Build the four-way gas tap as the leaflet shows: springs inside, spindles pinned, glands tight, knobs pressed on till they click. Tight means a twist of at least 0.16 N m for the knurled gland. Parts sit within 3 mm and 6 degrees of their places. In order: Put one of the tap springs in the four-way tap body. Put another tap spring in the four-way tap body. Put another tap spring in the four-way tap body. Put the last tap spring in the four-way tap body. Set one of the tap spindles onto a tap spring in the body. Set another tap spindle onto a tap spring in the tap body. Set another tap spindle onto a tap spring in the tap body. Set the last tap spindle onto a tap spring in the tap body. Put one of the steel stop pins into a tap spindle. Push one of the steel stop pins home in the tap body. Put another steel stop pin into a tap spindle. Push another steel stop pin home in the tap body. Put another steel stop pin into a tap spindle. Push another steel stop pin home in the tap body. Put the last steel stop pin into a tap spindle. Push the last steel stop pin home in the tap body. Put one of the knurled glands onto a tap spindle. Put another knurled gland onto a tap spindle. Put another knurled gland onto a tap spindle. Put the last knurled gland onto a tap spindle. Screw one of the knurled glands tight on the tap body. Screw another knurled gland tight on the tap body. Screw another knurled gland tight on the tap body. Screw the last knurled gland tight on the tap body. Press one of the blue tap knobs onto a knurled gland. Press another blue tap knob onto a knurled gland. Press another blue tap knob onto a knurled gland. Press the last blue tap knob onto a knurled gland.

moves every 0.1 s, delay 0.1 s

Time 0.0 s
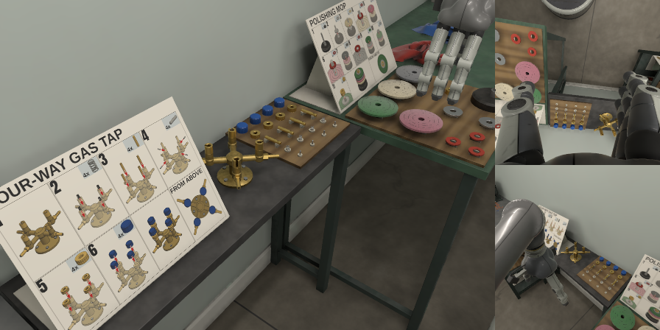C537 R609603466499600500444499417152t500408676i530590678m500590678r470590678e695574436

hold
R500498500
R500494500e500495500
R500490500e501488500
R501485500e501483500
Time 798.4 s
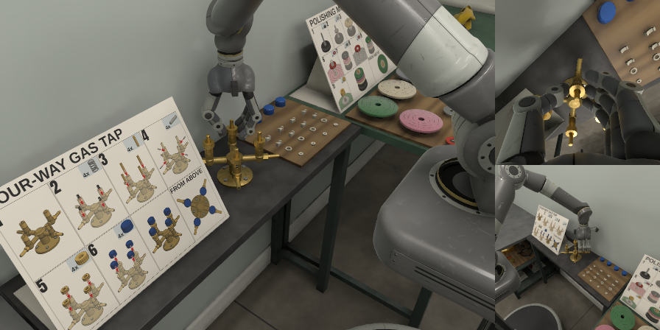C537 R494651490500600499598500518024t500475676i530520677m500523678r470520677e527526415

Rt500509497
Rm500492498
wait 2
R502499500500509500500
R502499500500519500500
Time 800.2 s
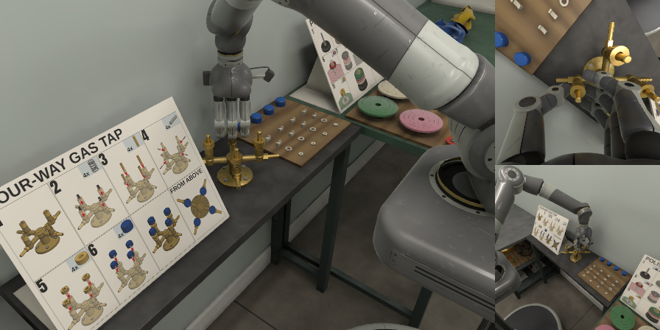C537 R493651490498600499490499401024t500476675i530517676m500523679r470517676e518534407

R500500499500541500500
R500500499500540500500
R500500499500540499500
R500500500499540500500
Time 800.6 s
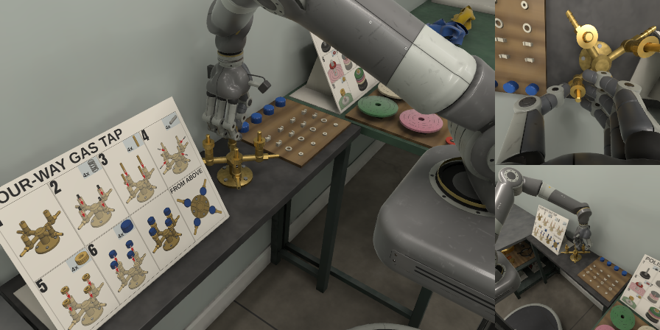C537 R493651490499600500433499426024t500476675i530517676m500523679r470517676e516537405

R500500500499540500500
R500500500500541500500
R499500500500541500500
R499499500500540500500
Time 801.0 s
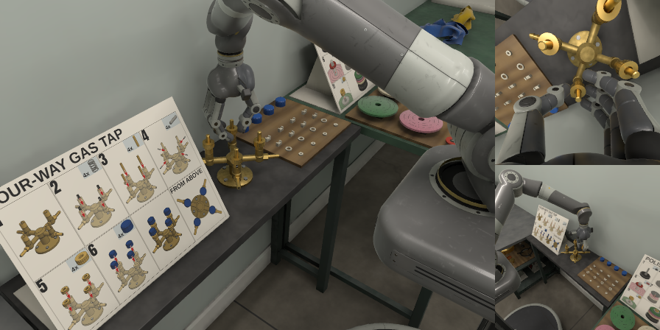C537 R493651490499600500402499480024t500476675i530517676m500523679r470517676e514539404

R499500500500540500500
R499500500500541500500
R499499501500541500500
R499500501500539500500
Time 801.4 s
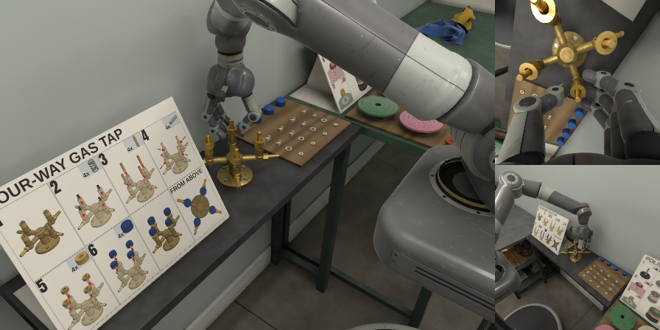C537 R493651490499600501409499542024t500476675i530517676m500523679r470517676e513541402

R499500501500531500500
R499499501500522500500
R499499501500512500500t500508498m500490497
hold
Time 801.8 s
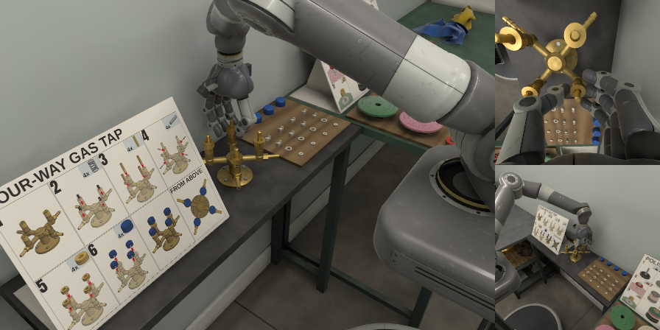C537 R493651490500600501430499571024t500476675i530517676m500523679r470517676e512542401

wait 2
Rt500504499m500496499
Rt500500499m500500501
Rt500499500i500502500m500502500r500502500
Rt500497500i500503500m500503500r500503500
Rt500497500i500505500m500504499r500505500
Rt500493500i500509501m500507500r500509501
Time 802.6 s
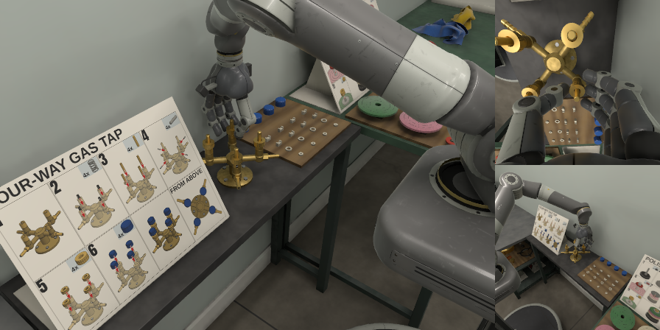C537 R493651490500600501430499571029t500473676i530519676m500525679r470519676e512542402

Ri500509501m500505499r500509501
Rt500497500i500508501r500507501
Rr500505501
hold
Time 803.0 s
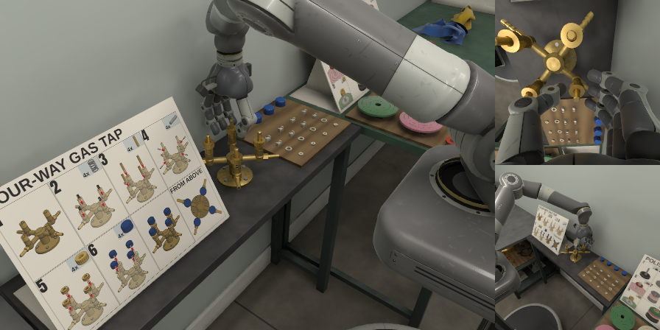C537 R493651490500600501430499571039t500467676i530528677m500530678r470528677e512542402

R501500500500496500500
R501500500500489500500
R500500500500479500500
R500500500500466500500
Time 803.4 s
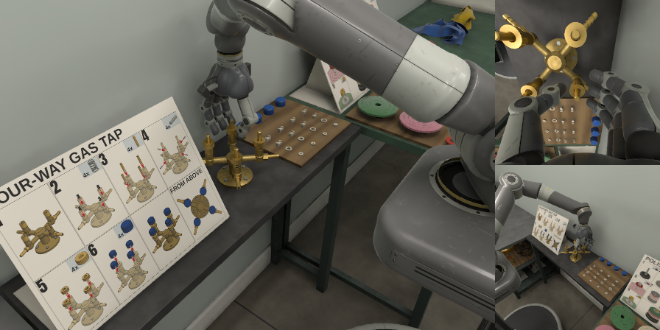C537 R493651490500600501422499562040t500468676i530529678m500530678r470530678e513541402

R500500500500459500500
R500500500500457500500
R500500500500457500500
R500499500500457500500e502497501
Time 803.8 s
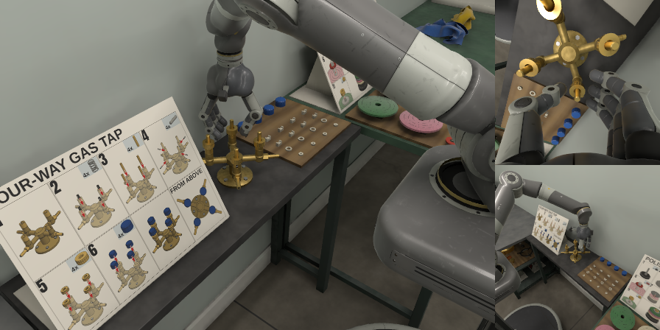C537 R493651490499600501400499504040t500468676i530529678m500530678r470530678e514539404

R501499500500456500500
R500500499500456500500
R500500500500457500500
R501500500500457500500
